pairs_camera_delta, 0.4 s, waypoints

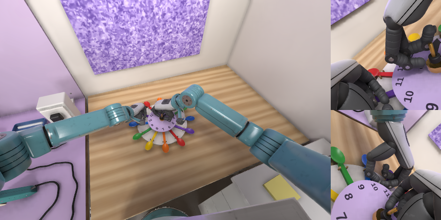R -16 38 672, -5 61 79, -88 -41 25, 10, tips 17 29 105, 18 65 108, 6 43 74. L -101 45 704, 24 58 78, -12 81 -57, 0, tips 18 -37 106, 18 -56 108, 7 -44 74. Base. Head -9 51. Camera 580, 0 -63 -77

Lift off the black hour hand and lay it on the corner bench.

R: position x=+0 y=+1 z=+4 rotation rx=-0.2 ry=+0.0 rz=+0.0 grip=-6 thumb thumb_x=+0 thumb_y=+4 thumb_z=+1 index index_x=+0 index_y=-5 index_z=+0 middle middle_x=+0 middle_y=+0 middle_z=+0 | L: position x=-2 y=+17 z=+15 rotation rx=-0.9 ry=-0.6 rz=+0.2 grip=+8 thumb thumb_x=+0 thumb_y=+6 thumb_z=+4 index index_x=-2 index_y=-9 index_z=+6 middle middle_x=+0 middle_y=+0 middle_z=+0 | base forward=+0 left=+0 turn_left=+0.0
